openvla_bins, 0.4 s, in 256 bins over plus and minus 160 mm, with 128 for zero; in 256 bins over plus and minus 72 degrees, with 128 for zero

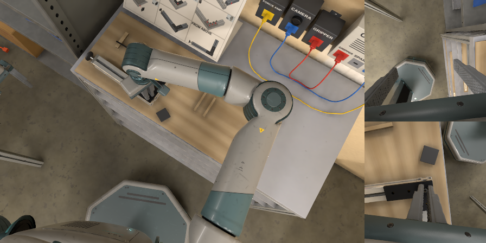R -113 -91 1000, -1 24 97, -78 61 -16, 9. L -490 -54 859, -1 24 97, 56 -80 21, 128. Base. Camera 1867, 1 -24 -97

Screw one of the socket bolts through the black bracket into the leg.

128 128 129 127 148 211 0 128 128 128 128 128 128 255 128 128 128
